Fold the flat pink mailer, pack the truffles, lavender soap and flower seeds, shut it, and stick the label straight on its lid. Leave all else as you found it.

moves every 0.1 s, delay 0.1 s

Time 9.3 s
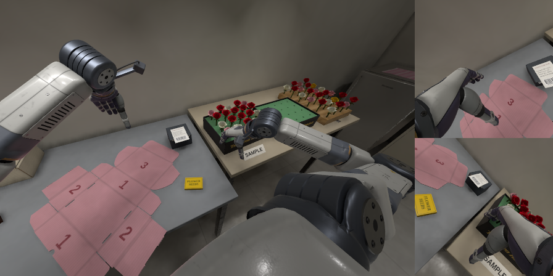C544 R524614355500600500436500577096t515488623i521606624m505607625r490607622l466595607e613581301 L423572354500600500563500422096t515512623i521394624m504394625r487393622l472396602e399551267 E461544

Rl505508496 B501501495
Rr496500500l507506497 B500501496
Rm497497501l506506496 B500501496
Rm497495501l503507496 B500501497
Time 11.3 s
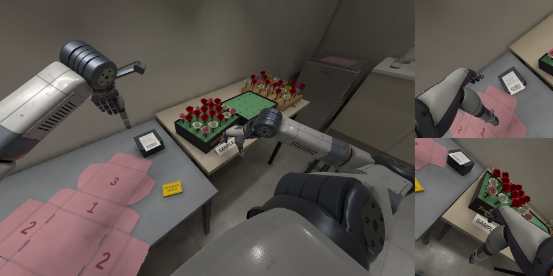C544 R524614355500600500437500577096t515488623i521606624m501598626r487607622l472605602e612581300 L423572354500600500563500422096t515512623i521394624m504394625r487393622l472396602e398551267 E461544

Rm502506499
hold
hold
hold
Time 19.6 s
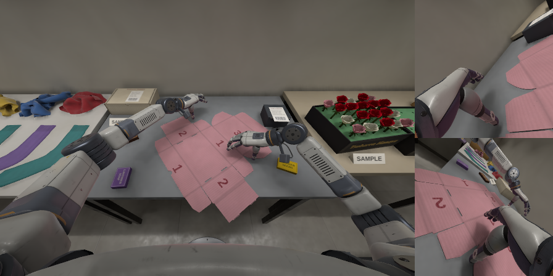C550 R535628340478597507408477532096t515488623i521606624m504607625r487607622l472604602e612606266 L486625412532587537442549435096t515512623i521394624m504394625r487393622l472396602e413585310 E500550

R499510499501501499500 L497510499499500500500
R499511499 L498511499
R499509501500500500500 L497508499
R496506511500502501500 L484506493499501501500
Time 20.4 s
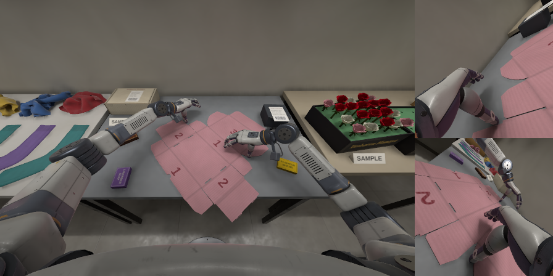C550 R532633348478597509410476537096t515488623i521606624m504607625r487607622l472604602e607609270 L474629407531589533439546435096t515512623i521394624m504394625r487393622l472396602e405587306 E500550

R506499554501509502500 L474500488498502501500
R512498560503512504500 L483501488498503502500
R516496563504514506500 L490501488498504502500
R515496562506515507500 L495502486498504501500
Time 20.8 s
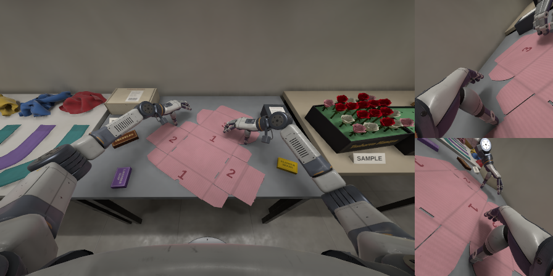C550 R533632367477596513415473546096t516487623i521606624m504607625r487607622l472604602e598609282 L463630403530590531437543436096t515512623i521394624m504394625r487393622l472396602e396587301 E500550

R510496557506514507500 L496501485499504501500
R502497550506513506500 L494501483498504502500
R494497543506511505500 L491501483498504502500
R489498532505508503500 L490501484498504502500
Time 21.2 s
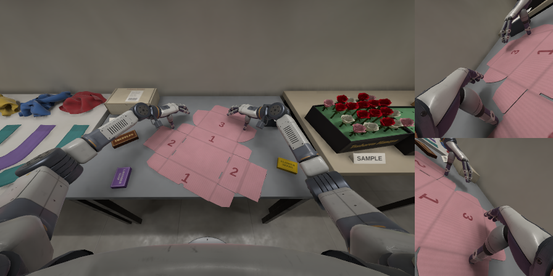C550 R537630396470592526432461561096t515487623i521606624m504607625r487607622l472604602e588606292 L460630395529592526431539439096t515511623i521394624m504394625r487393622l472396602e392587297 E500550

R488498522503506502500 L490500487498503501500
R493494509 L492495496
R500489498501500500500 L495489503500500500500t500502500
R505485492500498499500 L496484503501500500500t500501500
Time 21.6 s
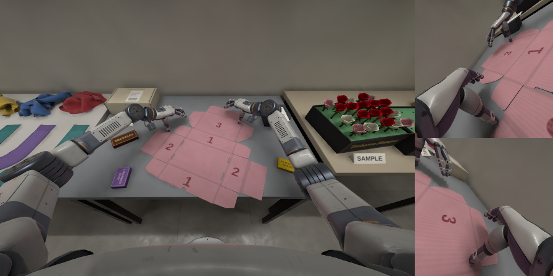C550 R533628406470590532439456565096t515487623i521606624m504607625r487607622l472604602e582605297 L456630390529593523428537441096t515512623i521394624m504394625r487393622l472396602e388586294 E500550

R507484489499497498500 L495482497500502501500e493488500
R510483482498495498500 L492483491499505502500
R515485475498493497500 L488485486499507502500
R521491466497491495500 L484490481498509503500
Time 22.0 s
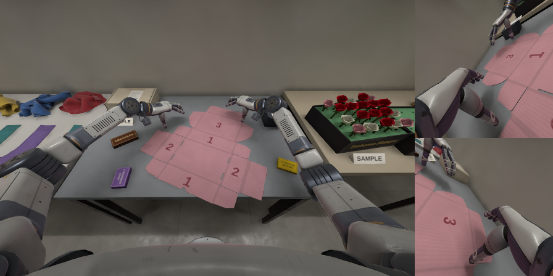C550 R535623402471591531435458564096t515487623i521606624m504607625r487607622l472604602e587604295 L454624390528593523427536442096t515512623i521394624m504394625r487393622l472396602e385582294 E500550

R524495459496489494500 L481494478498512505500
R526498456496488494500 L480497476497513505500
R526499455495488495500 L479497475497513505500
R527499455495488495500 L479498475497513505500
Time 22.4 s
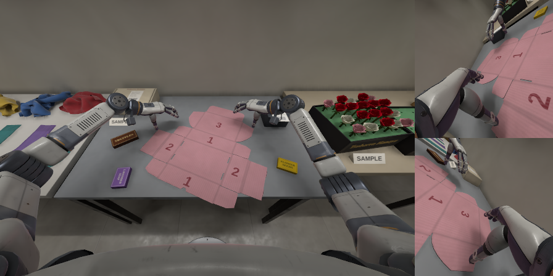C550 R544619386474594523424465555096t515487623i521606624m504607625r487607622l472604602e599603287 L447620381526595516417531454096t515513623i521394624m504394625r487393622l472396602e380579290 E500550

R527499455495488494500 L480498475497512505500
R526499457496488494500 L481498476498512504500
R524499460496489495500 L481498478498512504500
R519499467496490496500 L484498482498510504500e493491495
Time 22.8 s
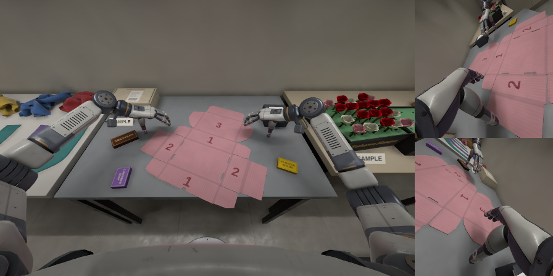C550 R557619365480597512412476541096t515487623i521606624m504607625r487607622l472604602e611600277 L437619369521597508407522471096t515513623i521394624m504394625r487393622l472396602e376577285 E500550

R514499475497493496500 L489499487498507503500
R508500486498496498500 L494500493
hold
hold
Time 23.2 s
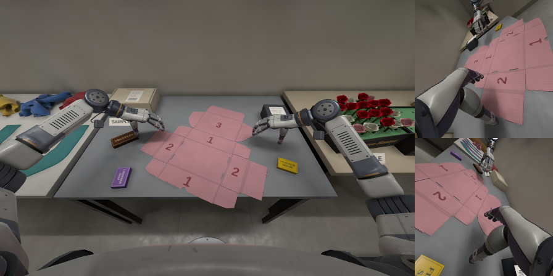C550 R564618354484598507407483533096t515487623i521606624m504607625r487607622l472604602e617597271 L432618363517598504403518481096t515513623i521394624m504394625r487393622l472396602e373574283 E500550

R500500500 L500500501
hold
Li499500500m500507500r500502500
Li497500500m500533494r500520501l501508504
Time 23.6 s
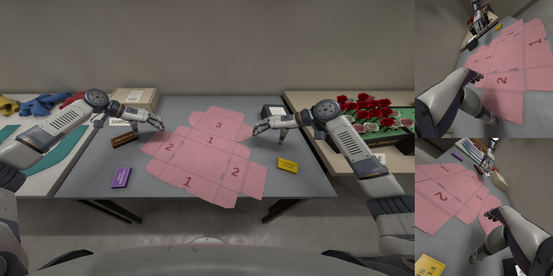C550 R564618353484598506407483532096t515487623i521606624m504607625r487607622l472604602e617597271 L431618363517598503403518481096t515513623i521394624m504394625r487393622l472396602e373574283 E500550

Li495500499m501556473r501552487l503537506
Lm502552457r502563457l507561486
Lm502529460r502543447l506555457
Li498499500r502515460l505527453
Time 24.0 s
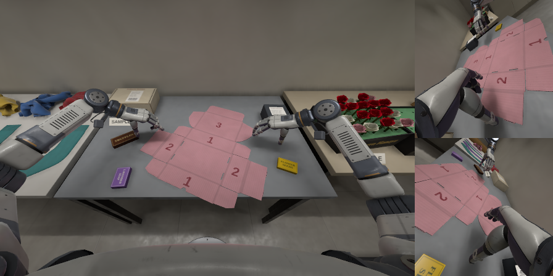C550 R564618353484598506407483533096t515487623i521606624m504607625r487607622l472604602e617597271 L431618363517598503403518481076t515513623i517395624m505448601r488445608l474434608e373574283 E500550

Li499500500m501502491r501501486
Lm500500494r500500498l500499491
Lm500500496r500500498
Lr500499497l500500499
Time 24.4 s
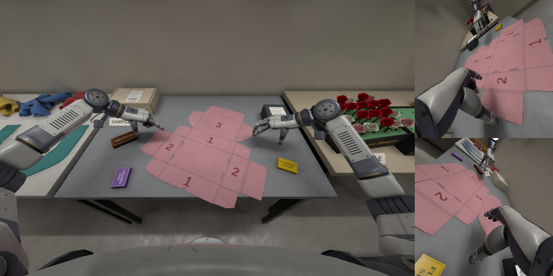C550 R564618353484598506407483533096t515487623i521606624m504607625r487607622l472604602e617597271 L432618363517598503403518481072t515513623i515395624m506457577r490460570l479461561e373574283 E500550

Lr500500498l500500499
Rm500499500 Lr500500498
Ri498500500m500485500r500493501l500499501
Ri496500500m501453485r501461496l502479507
Ri495500499m502444465r502437470l505448499
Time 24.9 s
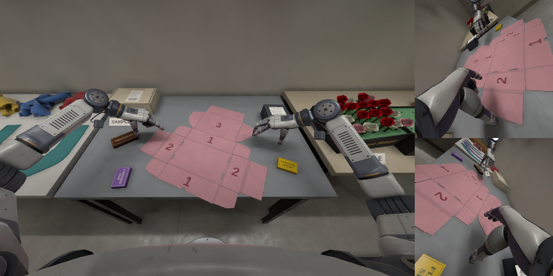C550 R564618353484598506407483533096t515487623i521606624m504606625r487607622l472604602e617597271 L431618363517598503403518481072t515513623i515395623m506456574r490460567l479461560e373574283 E500550

Rm502457453r502445449l507437471
Rm502481464r502473453l505458451
Rm501495482r501494475l501487460
Ri499500500r501500494l500501484
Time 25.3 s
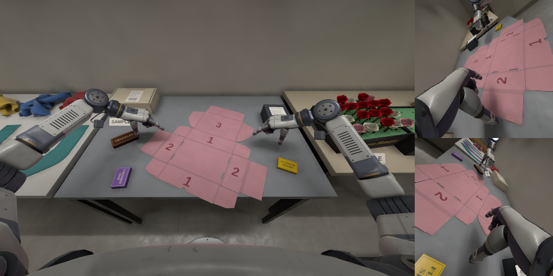C550 R564618353484598506407483533073t515488623i516605623m506546585r489541584l479542591e617597271 L431618363517598503403518481072t515513623i515395623m506456574r490460566l479461560e373574283 E500550

Rr500500498l500502495
Rr500501496l501500496
hold
Rt500503501i500494502 Lt500493502i500505502
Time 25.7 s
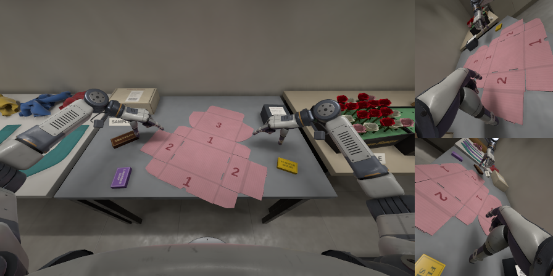C550 R564618353484598506407483533072t515488623i515606623m506544575r490540569l479539561e617597271 L431618363517598503403518481072t515513623i515395623m506456574r490460566l479461560e373574283 E500550

R498501493500502500500t500512501i500481497 L499501502500503500500t500484501i500518497
R496502483500505500500 L499502505500505500500t500484500
R495503472500507500500t500512500i500486491 L499502508500507500500t500489497i500513493
R493504466500509500500t500509496i501488485 L498503510500509500500t500492492i501512485
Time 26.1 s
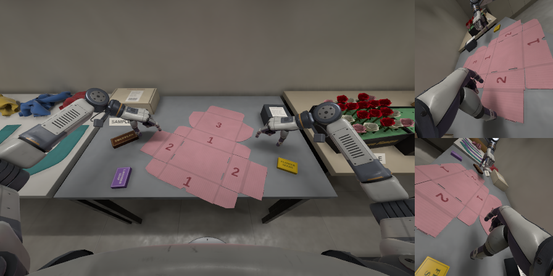C550 R563618351484598507408483534058t515495625i515592624m506544575r490540567l479539559e619597267 L431619363518598503403518483055t515502625i515408624m506456574r490460566l479461560e375575285 E500550

R491505460500511500500t500511490 L497504512500511501500t501489485i501510487
R489506455499512500500t501512483i501497492 L497506513500513501500t500490485i500503492
R490507456499511500500t500510485i500499498 L497507512500513500500t500496491i500501497
R491510461500510501500t499505499i500495499m500500499r500500499 L498510511500511500500t499498497i500501499
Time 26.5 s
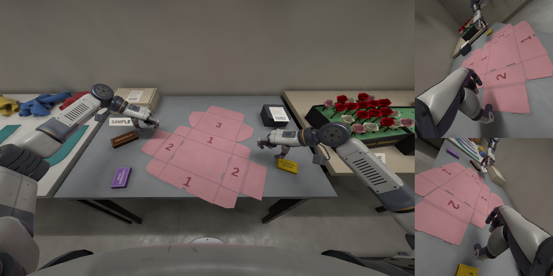C550 R560621333486599509415483550034t516512615i516577608m506544575r490540567l479539559e627593249 L430621369517598500402517500031t516486611i516423608m506456574r490460566l479461560e382576293 E500550

R492515469500508501500t499498502i500499500 L498515509500508501500t500493499i501508497m500500498r500500498l500500498
R494518477499506500500t500502498i500497499 L499518506500506501500t500498500i500502500m500500499r499500500l500500499
R496520485499504500500t501510494i501493498m500500497r500500498l500501498 L500520504500504500500t501493498i501506499m500500498r500500498l500500498
R497521492500502500500t501501497i500501500m500500501r500500501l500500501 L500521503500502500500t500502499i499497501m500500501r500500501l500500501
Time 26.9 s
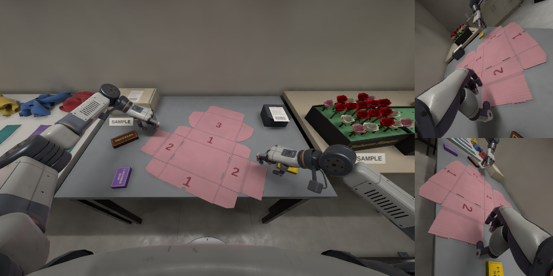C550 R556626319487599510422483560029t515515611i516575607m506544574r490540566l479539559e630589235 L429626372517599498402517513024t516481607i517427606m506456573r490460565l479461559e390577301 E500550

R499519498t500498499i499504501m500500501r500500501l500500501 L500519501t500502499
R500517500t500496500r500500501 L501516500
R500510500 L500510500
R499504500 Li500499500
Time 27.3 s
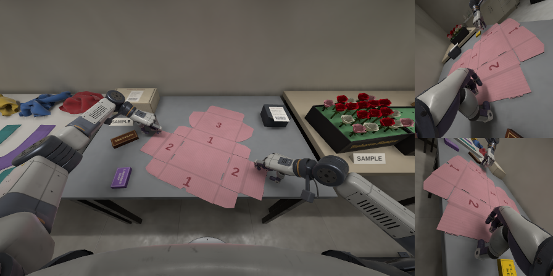C550 R556634317487599511423483561027t516517607i516576607m506544574r490540566l479539560e628592232 L429635373517598497403517515027t516482606i516425607m506456574r490460566l478461559e394580302 E500550

hold
hold
hold
R501501500 L500502500
R500504500 L500504500
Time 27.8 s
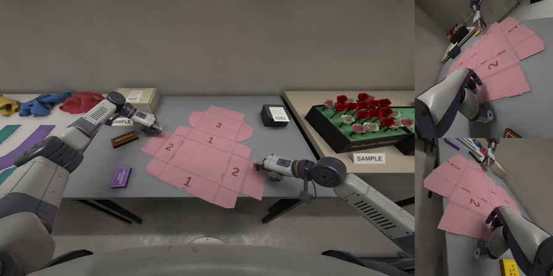C550 R555635317487599511423483561027t516518607i516576607m506544574r490540566l479539560e628593232 L429635373517599497403517515027t516482606i516424607m506456574r490460566l478461559e394580302 E500550

R500505500 L500506500
R500505500 L500506500
R500505500 L500505500
R499506500 L500505500
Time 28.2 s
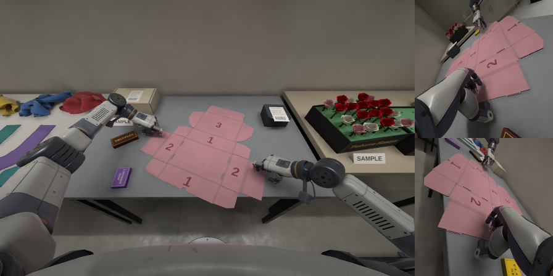C550 R555637317487599511423483561027t516518607i516576607m506544574r490540566l479539560e627594231 L429638373517599497403517515027t516482606i516424607m506456574r490460566l478461559e395581303 E500550

R499505500 L500505500
R500505500 L500505500
R501505500 L500505500
R500500500 L500500500
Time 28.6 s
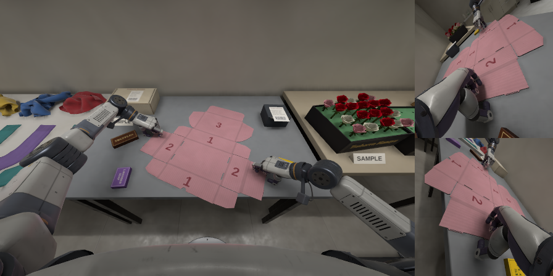C550 R555639318487599511423483561027t516518607i516576607m506544574r490540566l479539560e627595231 L429639373517598497403517515027t516482606i516424607m506456574r490460566l478461559e396582303 E500550

Rt500499500
hold
hold
hold
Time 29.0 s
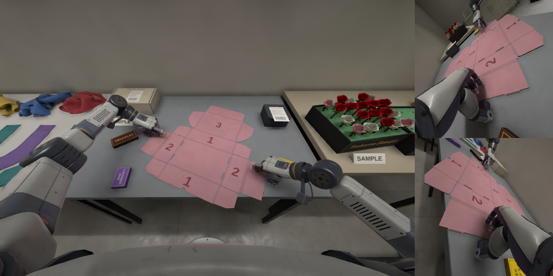C550 R555639317487599511423483561027t516518606i516576607m506544574r490540566l479539560e627595231 L429639373517599497403517515027t516482606i516424607m506456574r490460566l478461559e396582303 E500550

hold
R498501501500501501500 L503501499
R495501503 L505501497
R492501504 L507501496
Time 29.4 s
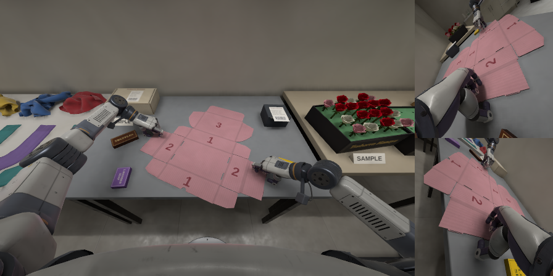C550 R555639318486598511424482562028t516517606i516576607m506544574r490540566l479539560e626595231 L430639373517599497403517515027t516482606i516424607m506456574r490460566l478461559e396582303 E500550

R492501504 L507501497
R495498502 L505498498t501500500
R496495501 L505495499
R496491501t501503499 L505491499
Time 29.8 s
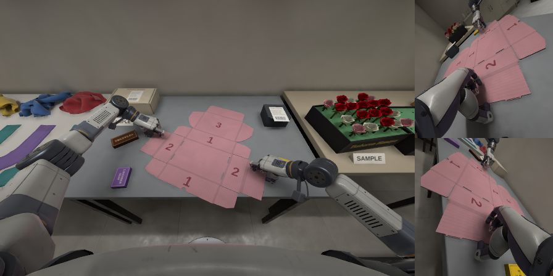C550 R553639319487599510423483562030t515515607i516576607m506544574r490540566l479539560e625597233 L432639371517599497403517515029t515484607i516424607m506456574r490460566l478461559e394582301 E500550

R497489502 L504490499
R499491506500499501500 L504492498500499499500t501496498
R501495512500497501500t502505498 L504496498500497499500
R503497517500496501500 L503499498500496499500t502495498
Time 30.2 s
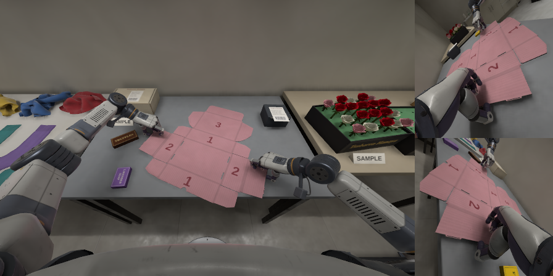C550 R553635321486599510423483561030t516515608i516576607m506544574r490540566l479539560e626596235 L432635371517599498402517514030t516485608i516424607m506456574r490460566l478461559e393582301 E500550

R504498519501496501500t502505497 L504499498499496499500
R504498521501495500500t501506497 L504499498499495500500
R504498522500495500500 L505498498500495500500t501495497
R504498525500495501500t500505497 L505499497500494499500
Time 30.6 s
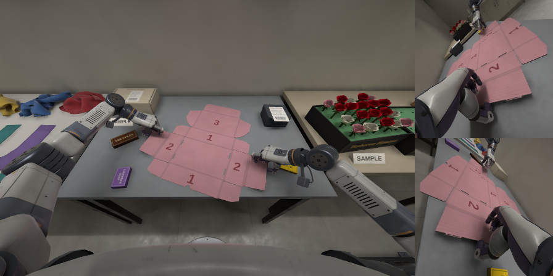C550 R556634328486599510418483555028t517517607i516576607m506544574r490540566l479539560e625597242 L431634371516599498402516507029t516484607i516424607m506456574r490460566l478461559e390582298 E500550

R504499526500494501500 L505499497500494499500t501495497
R503499526500494501500 L506500497500494499500
R503499527500494501500 L507500497500494499500t501496498
R502499527500494500500 L508500496500494499500
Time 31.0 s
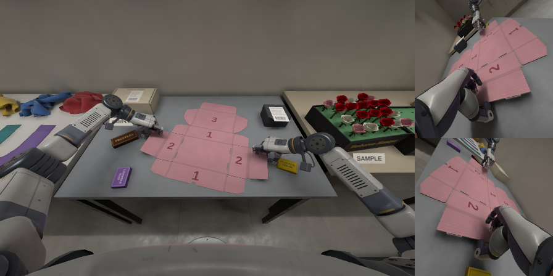C550 R559634339484598508414483548027t516518606i516576607m506544574r490540566l479539560e622599251 L431633370517599501401517498027t517482606i516424607m506456574r490460566l478461559e386582295 E500550

R501499526501494500500 L508500497500493499500
R500499525501494501500 L508500497500494499500
R500499524500495501500 L508500497500494499500
R500500522500495501500 L508501497499495499500t500497498
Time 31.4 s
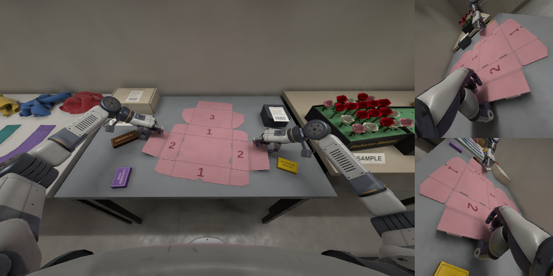C550 R561632349484598507410482539027t516518606i516576607m506544574r490540566l479539560e618601262 L432632369517599502402517489027t517482606i516424607m506456574r490460566l478461559e382582291 E500550

R499500520500495500500 L508501498499495499500
R498500518500496500500t500502499 L508500498500496499500t500497499
R497499515500497501500 L509499498500497499500
R492493509 L511494499500498499500e497495499
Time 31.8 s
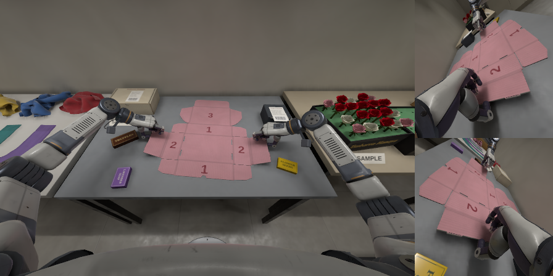C550 R563632357484598506407483534026t516519606i516576607m506544574r490540566l479539560e614601271 L433631367517599503403517483027t516482606i516424607m506456574r490460566l478461559e380582288 E500550

R487487504t500502499 L515488499t501498499
R483486502 L518485499
R481487502t500502499 L520487499
R480490502 L520490499
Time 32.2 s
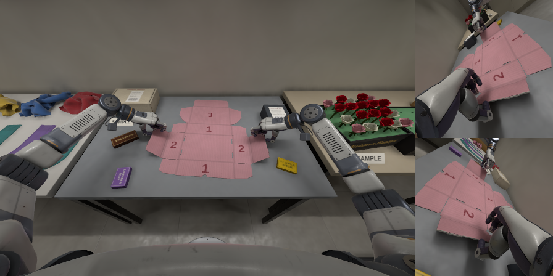C550 R559626359483598506407482533026t516519606i516576607m506544574r490540566l479539560e612600275 L437626367517598503403517482026t515481606i516424607m506456574r490460566l478461559e379580288 E500550

R483492502t500501500 L517493499t501499500
R496494501 L504494500t501500500
R508494502t500499500 L493495503t502501500
R507495511t500498501 L495495513t500502501
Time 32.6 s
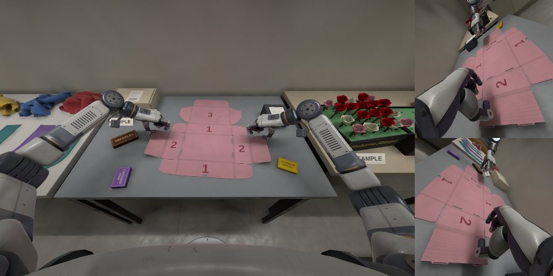C550 R554622359483598505407482533025t516520606i516576607m506544574r490540566l479539560e611600277 L442622366517598503403517482025t516480606i516424607m506456574r490460566l478461559e379579289 E500550

R497500522 L507500522
R488506535 L518506534
R484510543 L522511540
R483515541 L522515538
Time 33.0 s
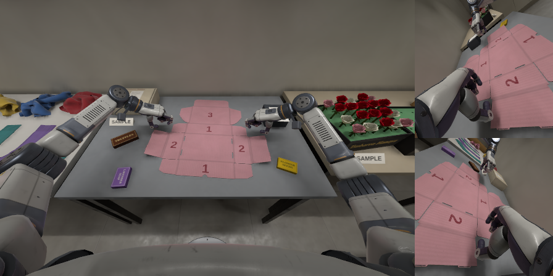C550 R554622368483598505407482533027t516518607i516576607m506544574r490540566l479539560e606599285 L444622376518598503403518482027t516482606i516424607m506456574r490460566l478461559e386580297 E500550

R484519534 L520519532
R489523524 L515523522
R494525514 L508524512
R497522506 L503522505
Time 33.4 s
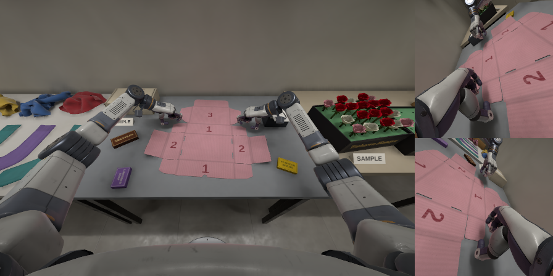C550 R547631383482598505407482533027t516518607i516576607m506544574r490540566l479539560e594597296 L453631389518598503403518482027t516482607i516424607m506456574r490460566l478461559e404581308 E500550

R499517501 L501517501
R500509499 L500510500e501500501
Le498498500
R501500500
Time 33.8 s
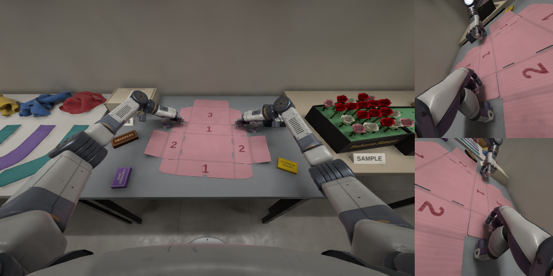C550 R547637384483598505407482533027t516518607i516576607m506544574r490540566l479539560e591599297 L453637390517598503403518482027t516482607i516424607m506456574r490460566l478461559e408583309 E500550

hold
R500501500 L500500500
R499505500500499499500 L501504500
R498509499 L502507500500500501500
R496507500 L504506500
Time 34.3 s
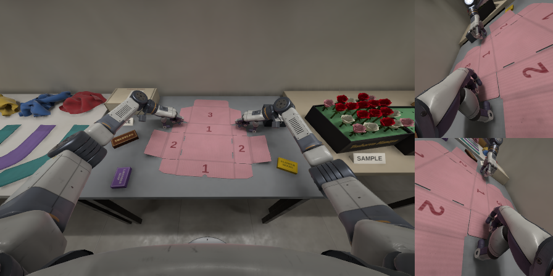C550 R547637384483598506407482533027t516518607i516576607m506544574r490540566l479539560e591599297 L453637390517598503403518482027t516482607i516424607m506456574r490460566l478461559e407583309 E500550

R494503500 L506502500
R493502500 L507501499
R493501500500500500500 L506500500
R495498500 L504497500
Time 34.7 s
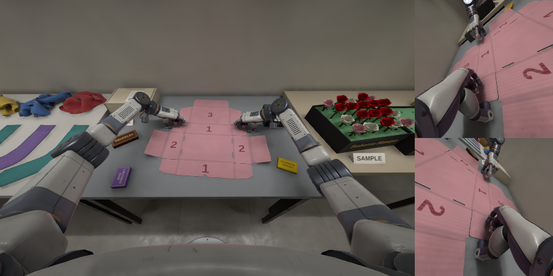C550 R545639384484598506407483532027t516518607i516576607m506544574r490540566l479539560e590600297 L455639390517599503403517482027t516482607i516424607m506456574r490460566l478461559e408583310 E500550

R495495500 L504493500
R494488500t500501499 L505487500t500499499
R493481500 L506481500
R489477500t501502498 L510477499
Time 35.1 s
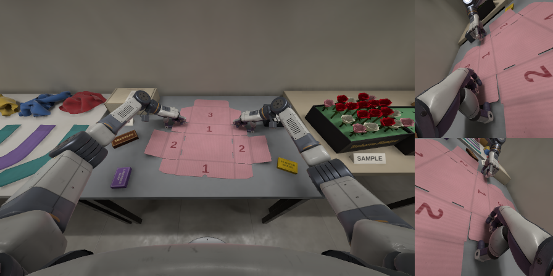C550 R544638384484599506407483532029t515516608i516576607m506544574r490540566l479539560e590599297 L456637390516599503403516481029t516484607i516424607m506456574r490460566l478461559e407582309 E500550

R486477501t502503498 L513477499
R482478501 L517479499t501497498
R478481501 L521482499
R475485502t502502499 L524485499
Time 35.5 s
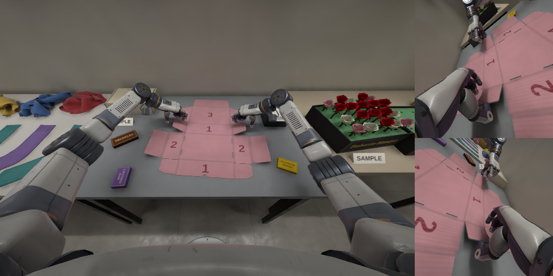C550 R541628384484599506407483532028t515517607i516576607m506544574r490540566l479539560e590597300 L459628390516599503403517482029t515484607i516424607m506456574r490460566l478461559e406579310 E500550

R478491502 L521490499
R496499500 L503497500t501500500
R516505499 L483504502t501501500e493498497
R528513498t501499500 L471513503e492500495
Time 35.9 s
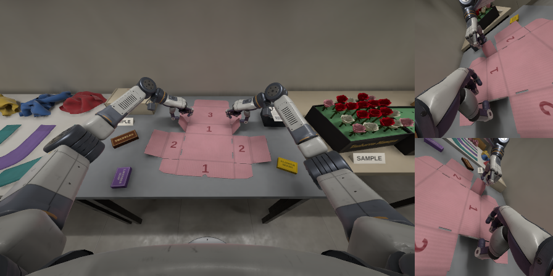C550 R534622385484599506407483532026t516520606i516576607m506544574r490540566l479539560e588596302 L466622389516599503403517482025t516481606i516424607m506456574r490460566l478461559e407578311 E500550

R529519498t499498501 L471519502t500502501
R520525498 L480525501
R510526500 L490526500
R497516501 L503516500
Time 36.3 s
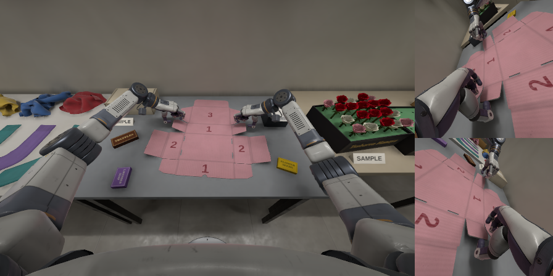C550 R544628384484598506407483532027t517518606i516576607m506544574r490540566l479539560e592598298 L456628390517599503403517482027t517482606i516424607m506456574r490460566l478461559e405580310 E500550

R488504500 L512504499
R482488500 L519488499
R479477501 L521478498
R475475502 L525475498
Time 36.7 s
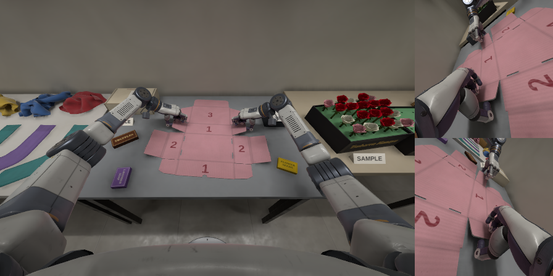C550 R541632384484599506407483532028t516517607i516576607m506544574r490540566l479539560e590599298 L459632390517599503403517482028t516483607i516424607m506456574r490460566l478461559e407581309 E500550

R472480502e492493509 L528480498500499500500
R469487503500504500500 L531487499500496500500
R468495504500508500500 L532495500500492500500e503498502
R469504504500511500500 L531504499500489499500t499499499e502502501
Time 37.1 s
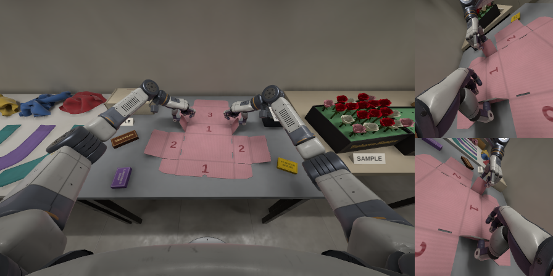C550 R531624385484599506407483533028t516517607i516576607m506544574r490540566l479539560e586597302 L469624389516599503403517480028t516483607i516424607m506456574r490460566l478461559e408579311 E500550

R473512504500513500500 L527512500500487499500
R483523503500514500500 L517523501500486500500
R492530503501514500500 L509530502500486500500
R498529503501512500500 L502528502501488500500
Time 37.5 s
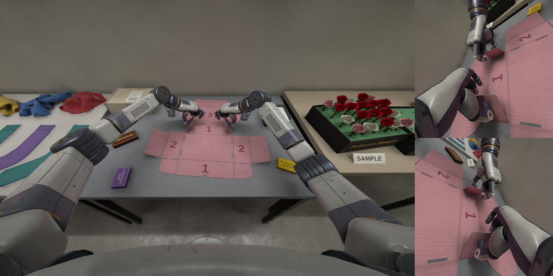C550 R518628387486599508415483550028t516517607i516576607m506544574r490540566l479539560e581601301 L482628390516599506409517462027t516482606i516424607m506456574r490460566l478461559e409581311 E500550

R501523502500510500500 L499523501501490500500t500501500
R501513500 L499513501
R501504500i500499500 L499504501500498500500
R502487500 L498486501t501501500
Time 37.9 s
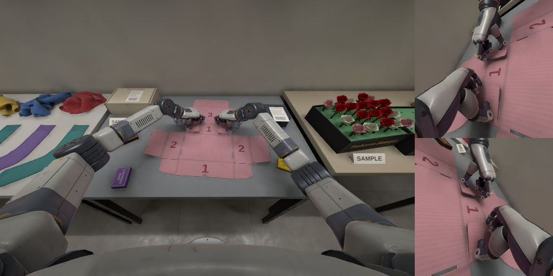C550 R518638388487599510423483562027t516518606i516577608m506544574r490540566l479539560e581605298 L482638390515599509415517450027t516482606i516424607m506456574r490460566l478461559e409585309 E500550

R505473500 L495473500
R513472497501498500500 L487473498500503500500
R521479492500496500500 L479479495500505500500e484489497
R526482484500493500500 L473481489500507500500e477490492
